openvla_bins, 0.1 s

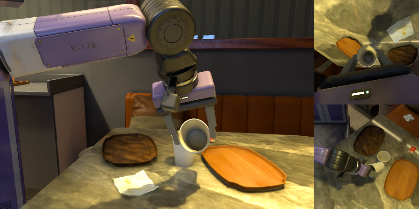R 80 64 558, 26 71 65, -97 20 16, 67. Camera 308, 0 -98 -20

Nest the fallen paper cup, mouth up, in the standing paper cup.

128 122 129 118 120 121 145
